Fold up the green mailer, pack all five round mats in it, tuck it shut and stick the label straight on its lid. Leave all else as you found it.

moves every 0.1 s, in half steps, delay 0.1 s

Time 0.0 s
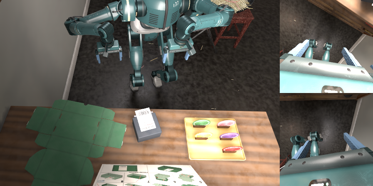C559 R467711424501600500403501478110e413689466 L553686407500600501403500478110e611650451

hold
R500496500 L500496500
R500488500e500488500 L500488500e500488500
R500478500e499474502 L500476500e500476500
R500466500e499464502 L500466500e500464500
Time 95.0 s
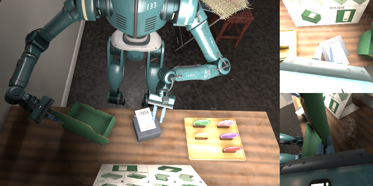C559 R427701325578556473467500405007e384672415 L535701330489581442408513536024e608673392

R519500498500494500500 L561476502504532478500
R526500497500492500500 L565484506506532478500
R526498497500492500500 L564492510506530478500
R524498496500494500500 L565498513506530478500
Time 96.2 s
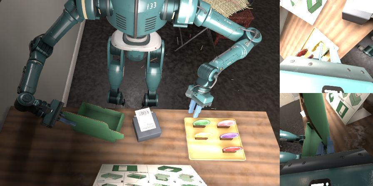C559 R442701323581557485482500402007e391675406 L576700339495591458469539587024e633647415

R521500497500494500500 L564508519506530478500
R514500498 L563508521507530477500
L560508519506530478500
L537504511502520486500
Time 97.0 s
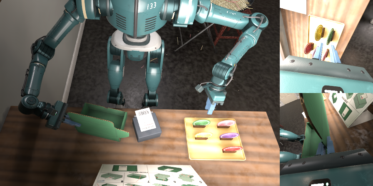C559 R445701323582557488485500401007e392675405 L591701344501593462499538593024e636640424

hold
hold
hold
L499500502
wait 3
L501512489515500500500
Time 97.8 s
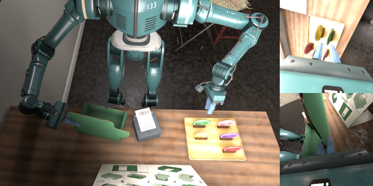C559 R445701323581557488485500401007e392675405 L591701344501593462499538593024e636640424

L499524478529500500500
L497532474535500501500
L496534480536502499500
L498536490536502499500e468532436
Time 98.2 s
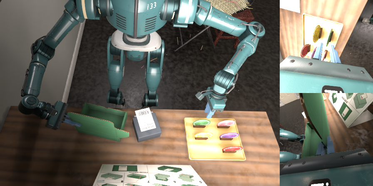C559 R445701323581557488485500401007e392675405 L591707339501599485500515599024e631649411

L500538496533500500500e470524446
L501548498520500500500
L498558499507500499476
L499544502
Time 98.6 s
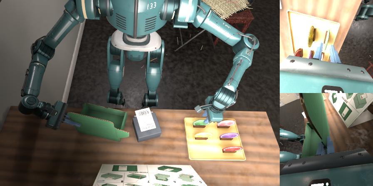C559 R445701323581557488485500401007e392675405 L591716339500600502500498600024e626654403

L500522500
hold
L500502500
hold
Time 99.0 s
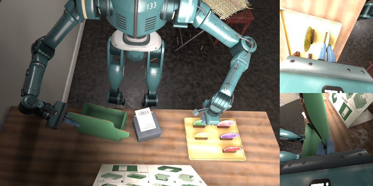C559 R445701323581557488485500401007e392675405 L591720339501600501500499600004e626655403

hold
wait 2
L500476500
L499448502
L500416500
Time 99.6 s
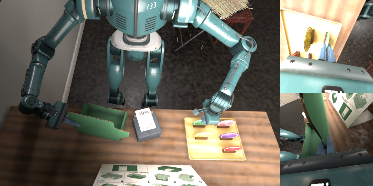C559 R445701323581557488485500401007e392675405 L590717339501600501500499600004e626653404

L497400501
L478402501
L451416501
L422448501499502502500
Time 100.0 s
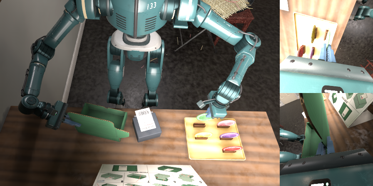C559 R445701323581557488485500401007e392675405 L587697339501600501500499600004e626649401

L401480500497502501500
L392500500488502501500e466514455
L389506501481504502500
L391508502476506504500
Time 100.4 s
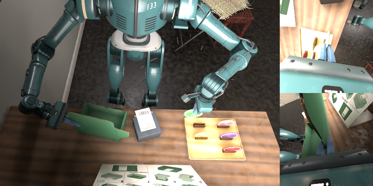C559 R445701323582557488485500401007e392675405 L566693339501600495502505600004e619652391

L391510502476506504500
L391508502477504502500
L389508501479504503500
L389506501477506502500
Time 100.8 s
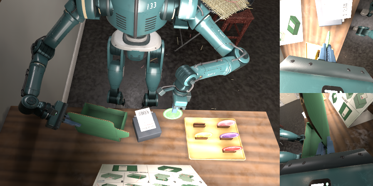C559 R445701323581557488485500401007e392675405 L539695340498597476505524597004e608658382

L391506502477506502500
L391508502476506504500
L391510502476506504500
L392512505477506502500
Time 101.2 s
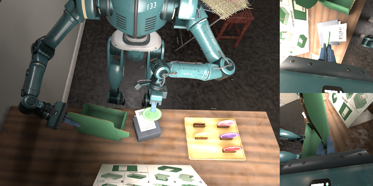C559 R445701323581557488485500401007e392675405 L519696340495592461508539592004e591663374

L395516508477506502500
L395524513477506502500
L397530518477506502500e415520489
L399536523476506504500e414518495
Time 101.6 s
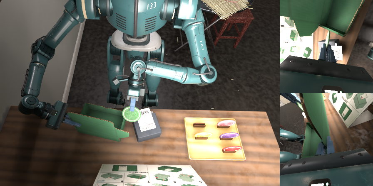C559 R445701323581557488485500401007e392675405 L493702343491583445512556582004e572668370

L401540522476506504500e414524504
L405548515477506502500e416528514
L412556503479504503500e424524517
L437570479484504501500
